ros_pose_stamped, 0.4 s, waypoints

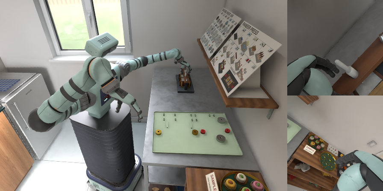R 456 -325 437, 0 0 -100, 100 0 0, 81, tips 13 -10 103, 18 89 104, 3 90 105. L 425 677 123, 0 -1 -100, -94 -34 0, 49, tips 13 -8 104, 20 -70 106, 6 -70 105. Base. Camera 749 -751 874, -39 73 -57, 90 44 -4
right_pose: {position: {x: 0.4556, y: -0.3251, z: 0.4370}, orientation: {x: -0.707, y: -0.707, z: 0.002, w: 0.001}}
right_gripper: {position: 0.0806}
right_thumb: {thumb_x: 0.0126, thumb_y: -0.0104, thumb_z: 0.1033}
right_index: {index_x: 0.0178, index_y: 0.0890, index_z: 0.1043}
right_middle: {middle_x: 0.0034, middle_y: 0.0896, middle_z: 0.1053}
left_pose: {position: {x: 0.4254, y: 0.6772, z: 0.1227}, orientation: {x: 0.819, y: -0.574, z: 0.003, w: 0.003}}
left_gripper: {position: 0.0488}
left_thumb: {thumb_x: 0.0132, thumb_y: -0.0082, thumb_z: 0.1045}
left_index: {index_x: 0.0202, index_y: -0.0696, index_z: 0.1058}
left_middle: {middle_x: 0.0058, middle_y: -0.0697, middle_z: 0.1053}
base: {forward: 0.0000, left: 0.0000, turn_left: 0.000}

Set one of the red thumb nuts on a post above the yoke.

right_pose: {position: {x: 0.4554, y: -0.3252, z: 0.4371}, orientation: {x: -0.707, y: -0.707, z: 0.002, w: 0.002}}
left_pose: {position: {x: 0.4403, y: 0.6475, z: 0.1914}, orientation: {x: 0.810, y: -0.586, z: 0.004, w: 0.003}}
left_gripper: {position: 0.0500}
left_thumb: {thumb_x: 0.0134, thumb_y: -0.0072, thumb_z: 0.1044}
left_index: {index_x: 0.0202, index_y: -0.0697, index_z: 0.1058}
left_middle: {middle_x: 0.0058, middle_y: -0.0701, middle_z: 0.1049}
base: {forward: 0.0001, left: 0.0000, turn_left: 0.000}
